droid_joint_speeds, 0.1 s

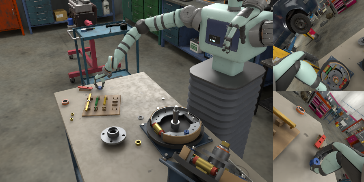R joints 41 70 -74 67 55 -48 104, 470 -579 17, 0 -1 -100, 62 -79 0, 15, tips 13 27 105, 20 54 105, 6 54 105. L joints 101 86 -60 108 126 -107 81, 444 279 528, 0 1 -100, -100 0 0, 81, tips 13 10 103, 18 -89 104, 3 -90 105. Torso joints 364. Base. Camera 1151 668 814, -53 -68 -51, -77 63 -3

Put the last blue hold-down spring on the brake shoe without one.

[0.06, 0.25, 0.06, 0.35, 0.13, -0.21, 0.04, 0.99, 0.000, 0.000, 0.000, 0.000, 0.000, 0.000, 0.000, 0.000, 0.000, 0.00, 0.01, 0.00, 0.01, 0.00, 0.00, 0.00, 0.00, 0.000, 0.000, 0.000, 0.000, 0.000, 0.000, 0.000, 0.000, 0.000, 0.000, 0.000, 0.000, 0.00]
